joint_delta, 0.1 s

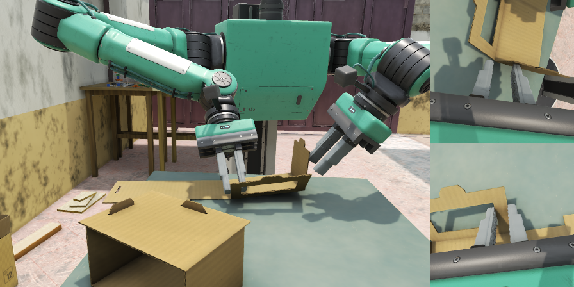R joints 107 54 -123 128 -143 62 -76, 584 -241 37, 70 2 -72, -13 -98 -15, 17. L joints 88 16 -90 79 -60 70 -33, 590 -88 75, -29 -51 -81, -95 8 29, 26. Torso joints 554. Camera 1132 -382 254, -95 18 -24, 19 98 1

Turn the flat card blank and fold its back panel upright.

R499500500500498500500498 L492485503442537557491500
